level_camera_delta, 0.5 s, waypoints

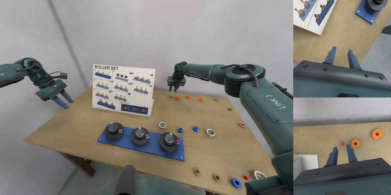R 198 408 618, -1 94 34, 100 1 -2, 28. L -415 345 388, 28 96 2, 7 0 -100, 38. Base. Camera 491, 0 61 79, 100 0 0

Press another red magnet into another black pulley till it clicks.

R497545508501502500500 L500500500500500500500 B500500500
